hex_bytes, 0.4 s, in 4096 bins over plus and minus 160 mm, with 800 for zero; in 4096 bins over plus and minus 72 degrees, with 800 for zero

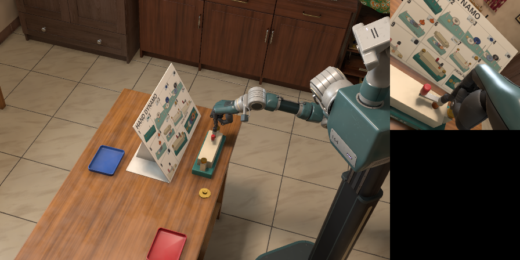R 168 1343 1401, -18 98 6, -94 -19 28, 0, tips 21 44 80, 17 48 125, 6 44 75, -10 40 66, -22 39 60. Base. Camera 1481, 4 70 71, 100 -6 0

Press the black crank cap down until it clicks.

7F880282F800800800FFF80080080080280F7FD800800800800800800800800800800800800
